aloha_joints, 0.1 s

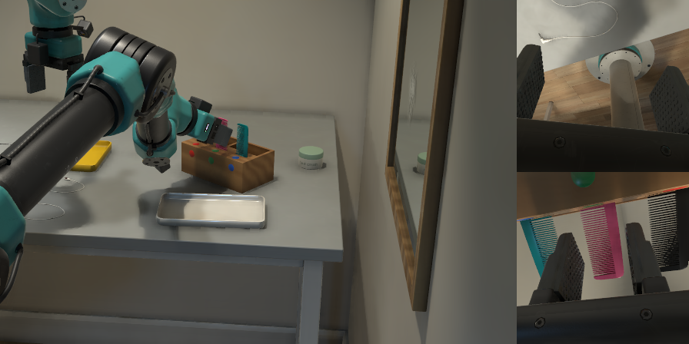R joints -19 80 60 -118 37 -60, 915 96 104, 86 -11 -50, 14 99 2, 39. L joints -7 35 99 -26 51 24, 642 255 227, 0 0 -100, 0 -100 0, 94. Camera -409 -876 693, 77 51 -38, 56 -83 3
[-0.114, 0.611, 1.728, -0.451, 0.895, 0.415, 1.00, -0.325, 1.400, 1.044, -2.059, 0.650, -1.039, 0.42]

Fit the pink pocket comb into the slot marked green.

[-0.114, 0.611, 1.728, -0.451, 0.895, 0.415, 1.00, -0.328, 1.377, 1.093, -2.083, 0.664, -1.006, 0.42]
